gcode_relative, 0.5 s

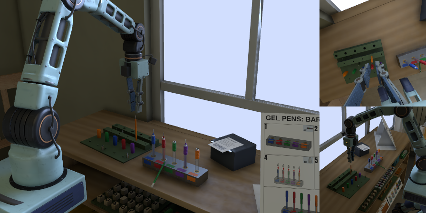R 525 48 168, 0 -1 -100, -15 -99 1, 18. Camera -509 -759 644, 78 52 -34, 56 -83 -1

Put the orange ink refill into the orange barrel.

G91 G1 X0.6 Y2.0 Z-2.3
